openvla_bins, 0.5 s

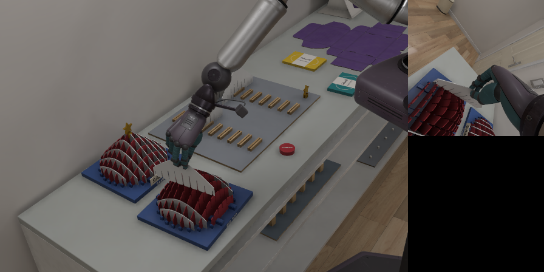R -52 68 1297, -17 77 62, -54 46 -71, 0, tips 15 39 125, 24 52 126, 6 53 125, -10 41 61, -21 40 55. Base. Camera 997, -7 -82 -57

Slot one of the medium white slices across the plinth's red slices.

130 135 131 120 133 136 0 128 128 128 128 128 128 128 128 128 128 128 128 128 128 128 128 128 128
